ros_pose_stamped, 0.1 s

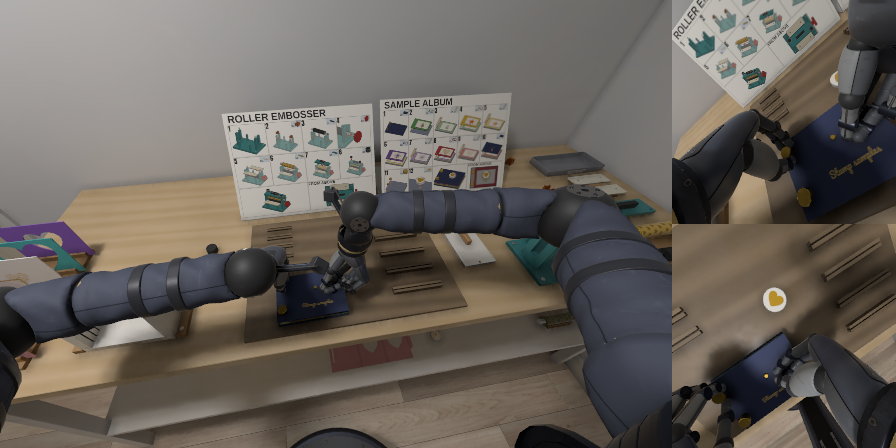R 445 -48 48, -23 68 -70, 22 -66 -72, 0, tips 16 42 124, 24 52 125, 5 46 122, -10 41 60, -21 40 55. L 473 49 49, 0 0 -100, -100 6 0, 13, tips 15 -32 124, 23 -59 125, 6 -62 126, -10 -40 60, -22 -41 55. Base. Head -10 46. Camera 129 -15 574, 69 -12 -72, -17 -98 0
right_pose: {position: {x: 0.4447, y: -0.0478, z: 0.0478}, orientation: {x: -0.909, y: -0.151, z: 0.064, w: 0.383}}
right_gripper: {position: 0.0000}
right_thumb: {thumb_x: 0.0165, thumb_y: 0.0425, thumb_z: 0.1242}
right_index: {index_x: 0.0239, index_y: 0.0519, index_z: 0.1250}
right_middle: {middle_x: 0.0052, middle_y: 0.0464, middle_z: 0.1220}
right_ring: {ring_x: -0.0099, ring_y: 0.0413, ring_z: 0.0604}
right_little: {little_x: -0.0215, little_y: 0.0403, little_z: 0.0548}
left_pose: {position: {x: 0.4731, y: 0.0491, z: 0.0490}, orientation: {x: 0.687, y: -0.727, z: -0.002, w: 0.001}}
left_gripper: {position: 0.0130}
left_thumb: {thumb_x: 0.0155, thumb_y: -0.0324, thumb_z: 0.1243}
left_index: {index_x: 0.0233, index_y: -0.0587, index_z: 0.1250}
left_middle: {middle_x: 0.0061, middle_y: -0.0621, middle_z: 0.1255}
left_ring: {ring_x: -0.0098, ring_y: -0.0400, ring_z: 0.0603}
left_little: {little_x: -0.0215, little_y: -0.0405, little_z: 0.0545}
base: {forward: 0.0000, left: 0.0000, turn_left: 0.000}
head: {pan: -0.175, tilt: 0.799}

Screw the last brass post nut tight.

right_pose: {position: {x: 0.4443, y: -0.0479, z: 0.0453}, orientation: {x: -0.909, y: -0.150, z: 0.065, w: 0.384}}
right_thumb: {thumb_x: 0.0163, thumb_y: 0.0458, thumb_z: 0.1224}
right_index: {index_x: 0.0234, index_y: 0.0501, index_z: 0.1243}
right_middle: {middle_x: 0.0060, middle_y: 0.0514, middle_z: 0.1251}
right_ring: {ring_x: -0.0100, ring_y: 0.0415, ring_z: 0.0602}
right_little: {little_x: -0.0210, little_y: 0.0403, little_z: 0.0544}
left_pose: {position: {x: 0.4724, y: 0.0501, z: 0.0479}, orientation: {x: 0.520, y: -0.854, z: 0.000, w: 0.004}}
left_gripper: {position: 0.0000}
left_thumb: {thumb_x: 0.0152, thumb_y: -0.0371, thumb_z: 0.1232}
left_index: {index_x: 0.0227, index_y: -0.0555, index_z: 0.1239}
left_middle: {middle_x: 0.0060, middle_y: -0.0591, middle_z: 0.1245}
left_ring: {ring_x: -0.0098, ring_y: -0.0411, ring_z: 0.0586}
left_little: {little_x: -0.0211, little_y: -0.0404, little_z: 0.0530}
